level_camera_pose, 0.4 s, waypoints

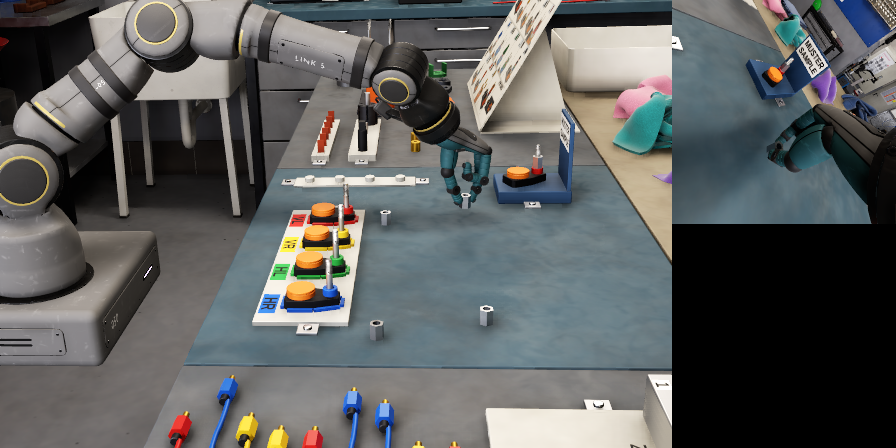R 168 422 1165, 0 100 0, 93 0 37, 2, tips 14 28 104, 14 49 105, 6 37 53. Base. Camera 469, -1 37 93, 100 4 0
R542605541500600500593500537002t500500500i500500500m500500500 B500500500

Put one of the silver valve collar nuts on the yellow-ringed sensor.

R541600541500600500591500541000t501514495i502485494m500500501
